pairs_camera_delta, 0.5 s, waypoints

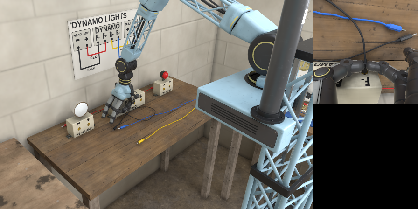R -189 41 1536, -14 86 49, -67 28 -69, 3, tips 0 -15 156, 30 95 176, 0 11 159, -30 98 175. Base. Camera 1692, 3 -87 -50

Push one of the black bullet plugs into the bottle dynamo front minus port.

position x=+0 y=-2 z=-1 rotation rx=+0.0 ry=+0.4 rz=+0.3 grip=+3 thumb thumb_x=+0 thumb_y=-2 thumb_z=+0 index index_x=+0 index_y=+0 index_z=+0 middle middle_x=+0 middle_y=+1 middle_z=+0 ring ring_x=+0 ring_y=+0 ring_z=+0 | base forward=+0 left=+0 turn_left=+0.0
